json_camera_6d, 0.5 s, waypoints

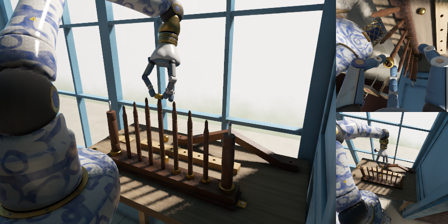R -21 -55 685, -13 99 -5, 99 13 8, 60, tips 0 -24 146, 62 36 147, -13 13 146. Base. Camera 473, -4 -94 -34
{"arm": {"position": [-0.021, -0.055, 0.685], "rotation": [-0.082, 0.039, 0.996, 0.989, 0.130, 0.077], "gripper": 0.060, "thumb": [0.000, -0.024, 0.146], "index": [0.062, 0.036, 0.147], "middle": [-0.013, 0.013, 0.146]}, "base": [0.000, 0.000, 0.000]}

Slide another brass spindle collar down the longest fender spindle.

{"arm": {"position": [-0.020, -0.039, 0.690], "rotation": [-0.156, 0.343, 0.926, 0.950, 0.308, 0.046], "gripper": 0.045, "thumb": [0.000, -0.019, 0.144], "index": [0.062, 0.036, 0.147], "middle": [-0.009, 0.007, 0.144]}, "base": [0.000, 0.000, 0.000]}
